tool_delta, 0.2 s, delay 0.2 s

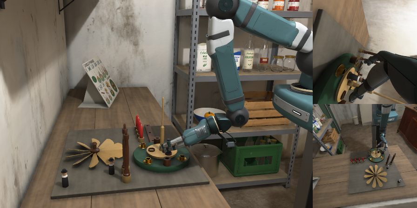R 74 423 906, -62 55 56, -69 -5 -73, 96, tips 15 -12 123, 23 101 126, 6 105 125. Camera 521, 1 29 96, 100 -2 0

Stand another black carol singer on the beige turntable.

R473518488499506505475t500516502i501487500m500481500
